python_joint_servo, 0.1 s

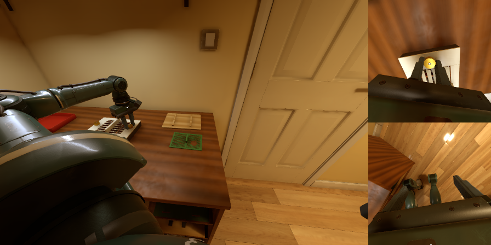R joints 111 45 -89 114 -70 98 -109, 384 -163 167, 0 0 -100, 0 -100 0, 110. L joints 76 109 -77 95 94 -88 -91, 257 618 54, 0 1 -100, -98 -21 0, 27. Torso joints 248. Base. Head 45 34. Camera 92 62 415, 59 59 -56, 71 -71 0
right.servo_j([1.936, 0.791, -1.555, 1.993, -1.222, 1.712, -1.911])
right.gripper.move(0.110)
left.servo_j([1.323, 1.907, -1.352, 1.664, 1.645, -1.544, -1.591])
left.gripper.move(0.027)
torso.move(0.248)
base.move(0.000, 0.000, 0.000)
head.move(0.784, 0.595)

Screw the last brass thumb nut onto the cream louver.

right.servo_j([1.936, 0.790, -1.556, 1.993, -1.222, 1.712, -1.910])
left.servo_j([1.311, 1.906, -1.348, 1.659, 1.648, -1.541, -2.116])
left.gripper.move(0.021)
